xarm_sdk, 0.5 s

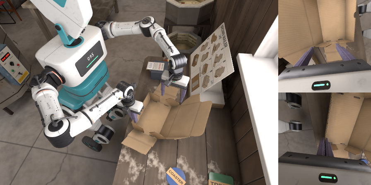R 435 -107 814, 9 0 -100, 100 1 9, 2. L 577 87 870, -2 0 -100, -100 0 2, 98. Base. Camera 716 -472 1634, -33 52 -79, 89 45 -7
right.set_servo_cartesian([435.5, -106.5, 813.6, 174.7, -0.1, 90.3])
right.set_gripper_position(16)
left.set_servo_cartesian([576.6, 87.5, 869.8, 179.1, 0.0, -89.9])
left.set_gripper_position(651)
base.move(0.0, 0.0, 0.0)

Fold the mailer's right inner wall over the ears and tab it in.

right.set_servo_cartesian([436.5, -106.7, 809.6, 175.0, 0.2, 90.3])
right.set_gripper_position(0)
left.set_servo_cartesian([560.5, 87.3, 843.5, 179.1, 0.0, -89.9])
base.move(-0.1, 0.0, 0.0)
